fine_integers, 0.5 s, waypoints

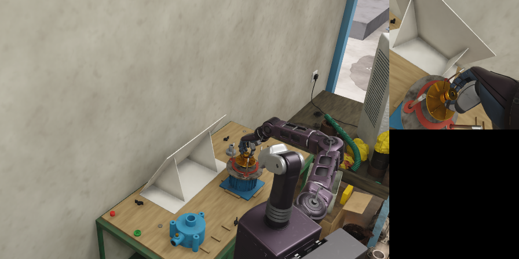R 563 -397 188, -1 0 -100, 99 16 -1, 26, tips 11 20 104, 18 59 105, 3 58 105, -11 58 102, -24 60 92. Base. Camera -449 673 1238, 66 -51 -54, -59 -81 5
56285,-39656,18776,-20276,-23922,129,2578,1129,2006,10443,1765,5874,10540,290,5815,10479,-1067,5805,10226,-2364,5999,9201,0,0,0

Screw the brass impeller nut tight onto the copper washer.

56412,-39781,18722,-14268,-27977,186,677,1231,2365,10433,1765,5645,10538,315,5935,10480,-1068,5315,10233,-2298,5507,9207,-17,2,-1
